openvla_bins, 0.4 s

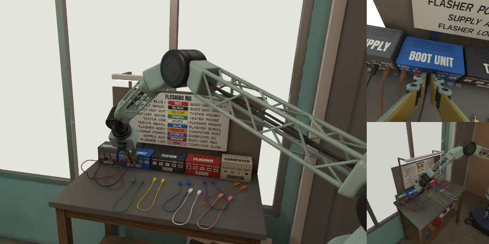R -276 200 1486, 5 64 77, 99 8 -13, 11. Camera 694, 4 -96 -28

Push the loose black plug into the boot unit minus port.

128 128 128 128 128 127 30
